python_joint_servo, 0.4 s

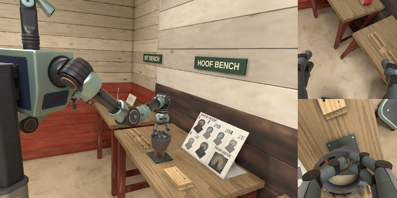R joints 42 14 60 10 -103 -134, 612 -359 178, -1 0 -100, -60 80 0, 2, tips 0 -10 144, 12 11 146, -12 8 146. L joints 5 0 126 0 -89 111, 546 235 279, 67 -1 -75, 27 -93 25, 126, tips 0 75 145, 12 -74 147, -12 -74 147. Torso joints 840. Base. Camera -456 -837 675, 86 46 -22, 48 -87 4
right.servo_j([0.725, 0.241, 1.050, 0.179, -1.789, -2.342])
right.gripper.move(0.002)
right.move_thumb(0.000, -0.010, 0.144)
right.move_index(0.012, 0.011, 0.146)
right.move_middle(-0.012, 0.008, 0.146)
left.servo_j([0.086, -0.006, 2.195, 0.001, -1.550, 1.944])
left.gripper.move(0.126)
left.move_thumb(0.000, 0.075, 0.145)
left.move_index(0.012, -0.074, 0.147)
left.move_middle(-0.012, -0.074, 0.147)
torso.move(0.840)
base.move(0.000, 0.000, 0.000)

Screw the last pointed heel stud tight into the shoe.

right.servo_j([0.715, 0.246, 1.068, 0.188, -1.796, -1.772])
right.gripper.move(0.000)
right.move_thumb(0.000, 0.001, 0.139)
right.move_index(0.012, 0.002, 0.143)
right.move_middle(-0.012, -0.001, 0.142)
left.servo_j([0.085, -0.006, 2.197, 0.001, -1.550, 1.945])
left.move_thumb(0.000, 0.074, 0.146)
left.move_index(0.012, -0.073, 0.146)
left.move_middle(-0.012, -0.073, 0.147)
